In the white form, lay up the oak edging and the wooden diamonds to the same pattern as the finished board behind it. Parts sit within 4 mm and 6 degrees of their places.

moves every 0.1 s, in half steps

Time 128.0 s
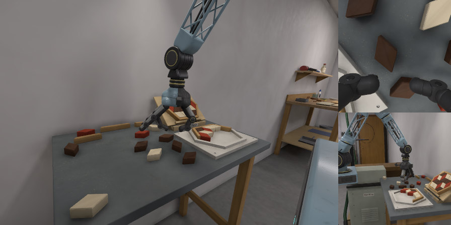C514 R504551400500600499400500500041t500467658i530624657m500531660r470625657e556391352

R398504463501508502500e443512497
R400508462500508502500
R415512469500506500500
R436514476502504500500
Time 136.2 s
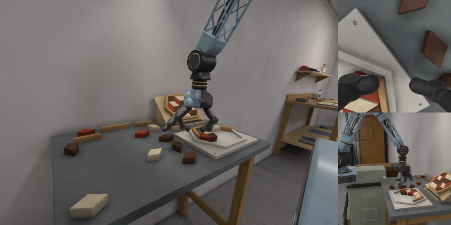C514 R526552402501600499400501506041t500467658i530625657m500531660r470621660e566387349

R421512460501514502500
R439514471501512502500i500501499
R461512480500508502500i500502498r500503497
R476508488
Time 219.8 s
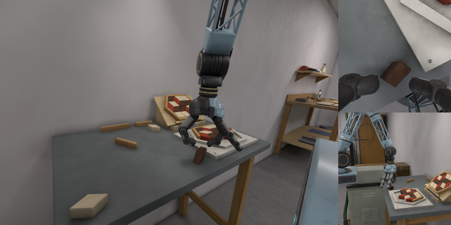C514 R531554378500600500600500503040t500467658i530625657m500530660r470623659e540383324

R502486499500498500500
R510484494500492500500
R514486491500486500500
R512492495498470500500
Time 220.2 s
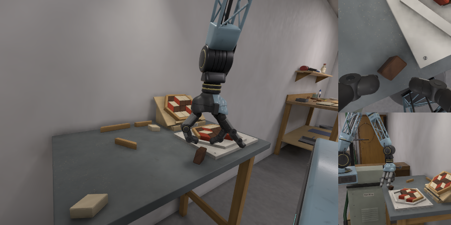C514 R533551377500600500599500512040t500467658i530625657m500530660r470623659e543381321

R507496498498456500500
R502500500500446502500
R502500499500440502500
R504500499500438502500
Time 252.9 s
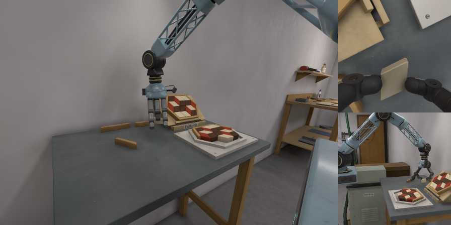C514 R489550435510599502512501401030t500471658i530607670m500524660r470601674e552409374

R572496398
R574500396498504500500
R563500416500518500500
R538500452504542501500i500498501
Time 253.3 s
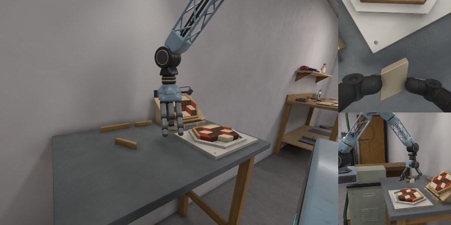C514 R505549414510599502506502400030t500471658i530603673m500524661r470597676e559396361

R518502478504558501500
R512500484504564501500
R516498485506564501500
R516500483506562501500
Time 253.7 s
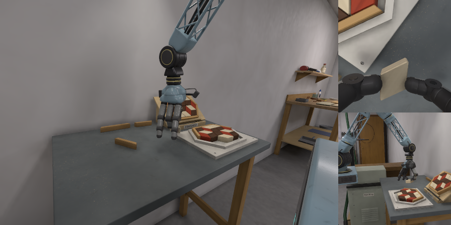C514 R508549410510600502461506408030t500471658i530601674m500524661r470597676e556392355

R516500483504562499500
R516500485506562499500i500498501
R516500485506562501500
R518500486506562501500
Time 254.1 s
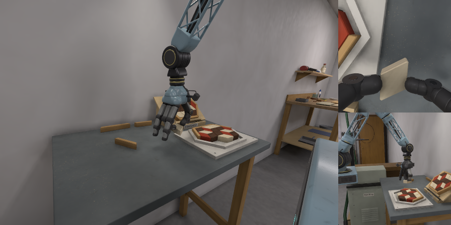C514 R511549407510599502427509432030t500471658i530601674m500524661r470597676e553390350

R517498488508562502500
R518500486508562502500
R518500486506562501500
R519500488506562501500
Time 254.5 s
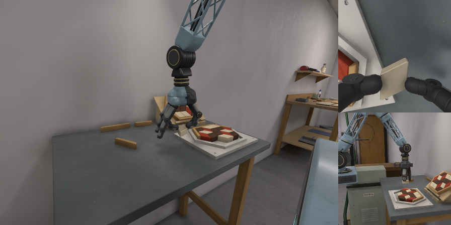C514 R515549404510599503404510474030t500471658i530600675m500524661r470597676e551388344

R519500488506562501500
R519498488508562502500
R519500490508562502500
R520500493505562503500
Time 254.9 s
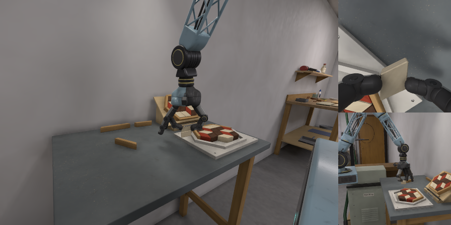C514 R520549401510599503404509528030t500471658i530600675m500524661r470597676e548386340

R522498495505562503500
R522498493506562501500
R520500493506562501500
R521502497508562502500
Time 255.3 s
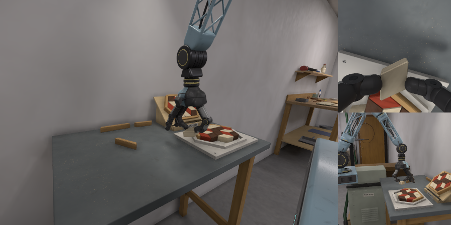C514 R524549400510599503424506565030t500471658i530600675m500524661r470597676e547385337

R522500501508562502500e483498484
R522500501505562503500e485500486
R522500501505562503500e488500489
R524500504506562501500
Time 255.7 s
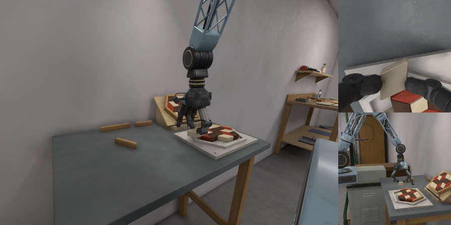C514 R530549400509600504468500595030t500471658i530600675m500524661r470597676e544385334

R522500503506562501500
R520500503508562502500
R521500505508562502500
R521500505505562503500
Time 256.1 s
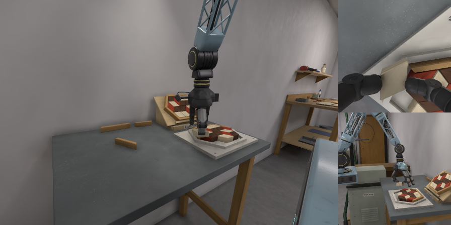C514 R535549401510599504516494599030t500471658i530600675m500524661r470597676e541385332

R521500505505562503500
R521500505507562504500
R522500503507562504500
R522500503506562501500
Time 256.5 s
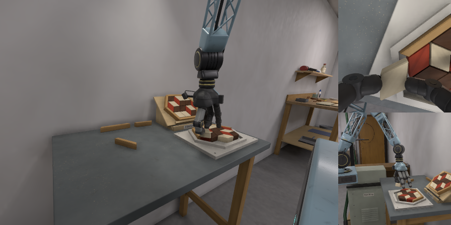C514 R539549402509600505560491580030t500471658i530600675m500524661r470597676e539386331

R523500506506562501500
R521502505507562504500
R521502505507562504500
R521500505505562503500
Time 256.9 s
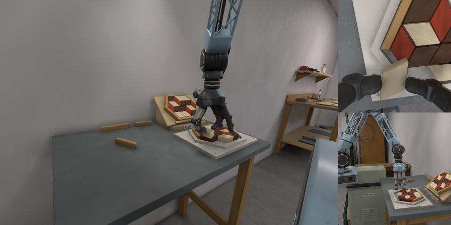C514 R544549403509599505590490542030t500471658i530600675m500524661r470597676e535387330

R521500505505560503500
R524502504505562503500
R524502504505562503500
R519502505508562502500
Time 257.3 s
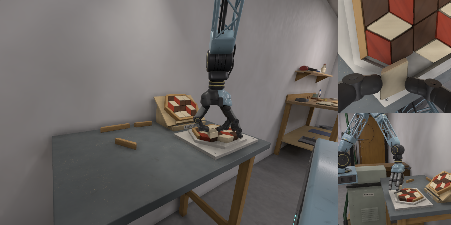C514 R549550404508600505600492496030t500471658i530600675m500524661r470597676e531389331

R521502505508562502500
R521504505505562503500
R521504505505562503500
R521502505505562503500
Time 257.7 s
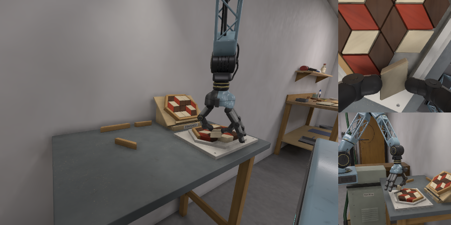C514 R554550405509599506586495450030t500471658i530600675m500524661r470597676e526392331

R520502503505556503500
R518502504505544503500
R512502503503532503500
R506500501502520500500
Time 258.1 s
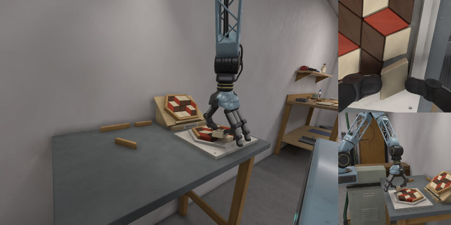C514 R557551406508599506565499424030t500471658i530600675m500524661r470597676e522394332

R504500501502510500500
R502500500500504500500
hold
hold
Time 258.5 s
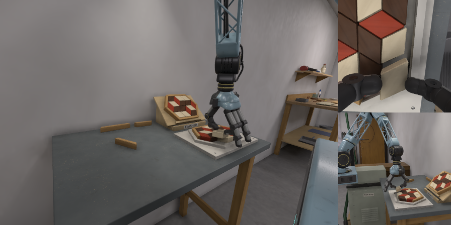C514 R558551406509599506559500419030t500471658i530600675m500524661r470597676e521395332

hold
R500502500500500498500i500499500m500494498
R500508500501500496500t500504498i500500499m500495498r500501499
R500518500r500502499
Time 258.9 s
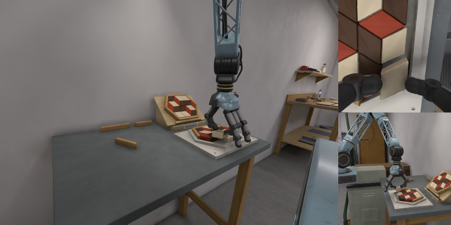C514 R558551406510599507559499420030t500471658i530599675m500524661r470597676e520396332

R502524500r500504498
R501524502t500503498i500503499m500496498r500505497
R500520502i500504498r500505497
R499514504i500504498r500504497
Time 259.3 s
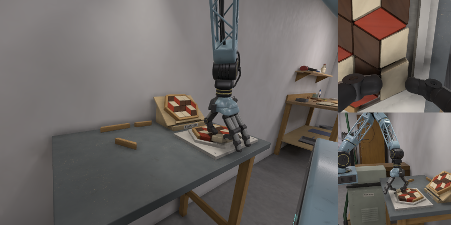C514 R558556406511599506559499420030t500471658i530602673m500525661r470602673e519398336

R499508506t500503499i500503498r500504498
Ri500503498m500496499r500503498
hold
Ri500502499r500502499
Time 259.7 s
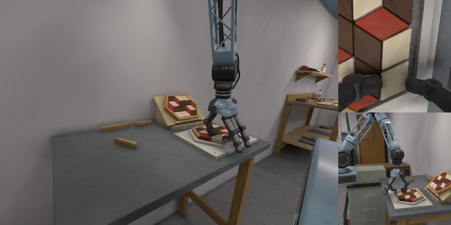C514 R558558407510599507559499420030t500471658i530605671m500525661r470605671e518399337

Ri500502499
Rt500502499m500496499
R500500500500498500500t500501500i500499500m500499500r500499500
Rt500499500m500501500r500498501
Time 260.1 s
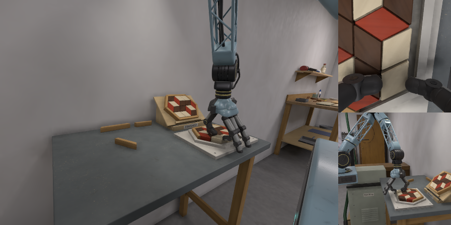C514 R558558407510599507560499420030t500471658i530607670m500525661r470607670e519399337

hold
Rt500498500m500502500
Rt500498500
R500498500t500496500m500504500
R500492500t500495500m500504500
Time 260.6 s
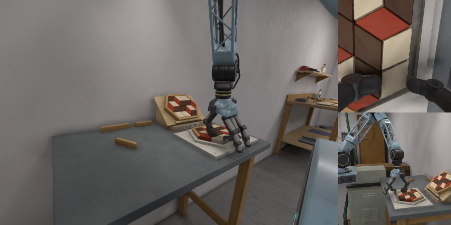C514 R558557407510599507560499420035t500469658i530605670m500527661r470605671e519399337

R500484500t500497500i500507496m500504499r500507495
R492478498498494500500t500499500i500511493r500513491
R482474498498484500500i500512492m500501499r500514491
R474480496497470497500i500510492r500512492
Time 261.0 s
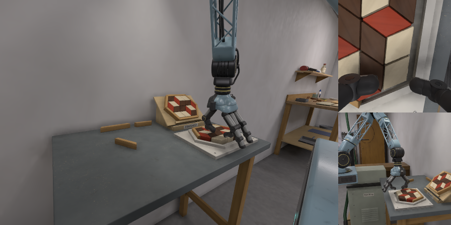C514 R556553407510599506565498424041t500467657i530615664m500531660r470617663e519396333

R472486495495456497500i500508494r500507494
R466494496494446499500i500506495
R462496495494440499500i500504497r500504496
R460498495492438498500r500503497
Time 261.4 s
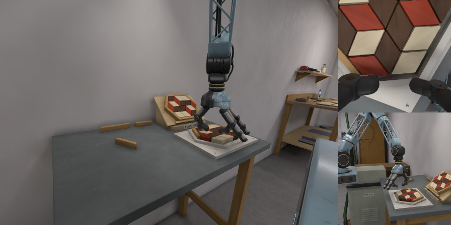C514 R549551406510599506589494454041t500467657i530623658m500531660r470620661e523393330

R458498494492438498500r500503497
R458498496494438499500r500503497
R460498495494438499500r500503497
R460500495494440499500r500503497
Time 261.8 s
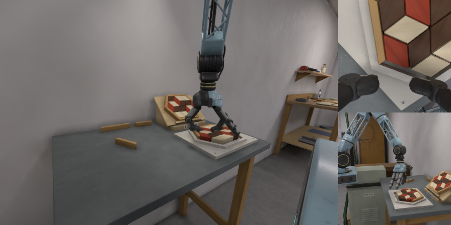C514 R540551405509599505600491501041t500467658i530625657m500531660r470618663e526391330

R460500495494440499500
R460500495494438499500r500503497
R458500494494438499500r500505496
R458500494494438499500
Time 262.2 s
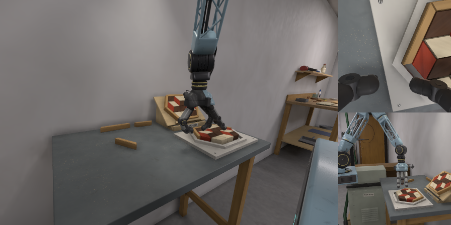C514 R531551404508600505588491547041t500467658i530625657m500531660r470616664e529390330

R461500493494438499500r500505496
R460500495494440499500r500505496
R460498495494440501500r500504496
R460498495494438501500
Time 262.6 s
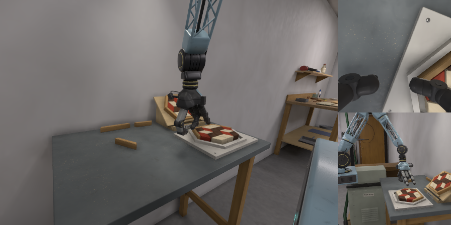C514 R522551402507600504557493582041t500467658i530624657m500531660r470622660e531389331

R460500495496438499500r500504496
R460500495496438499500r500503497
R460500495496438499500
R462500497496440501500
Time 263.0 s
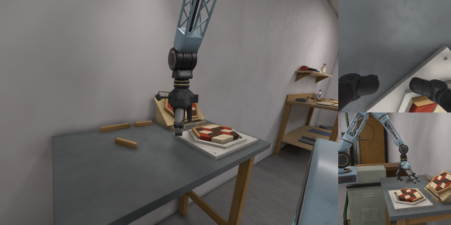C514 R513551401507600504512496599041t500467658i530624657m500531660r470620661e533389333

R460500495496440501500r500503497
R460500495496438499500
R460498495496438499500r500503497
R460500495496438499500r500503497
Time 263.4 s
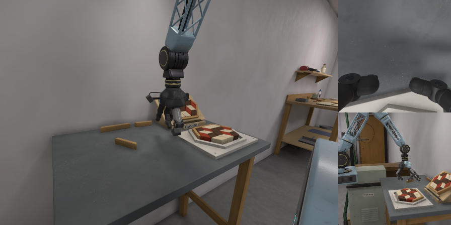C514 R504551400505600503465499594041t500467658i530624657m500531660r470619662e534390336

R460500495496438501500r500503497
R458500494496438501500r500506494
R460500495496438499500
R460500495498438500500
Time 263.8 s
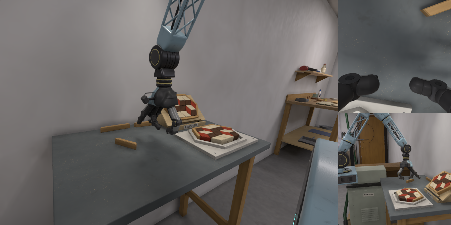C514 R496551399505600502430502571041t500467658i530624657m500531660r470618663e535391339

R460500495498440501500
R462500495496440501500
R460500497496438499500
R460502495498438500500
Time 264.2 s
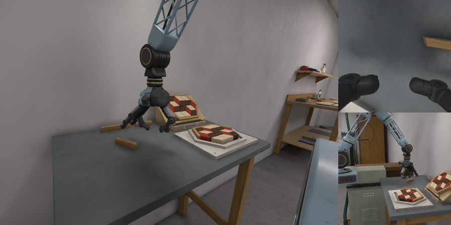C514 R487551398504600502405503531041t500467658i530624657m500531660r470619662e536393343

R458502494498438501500
R460500495498438501500
R460502495498438501500
R460502495498438501500
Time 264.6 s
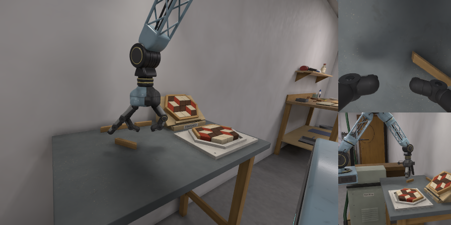C514 R477551396502600501403503478041t500467658i530624657m500531660r470619662e536395348

R460502495498438501500
R460504495500438502500
R460504495500438502500
R462506495500440500500
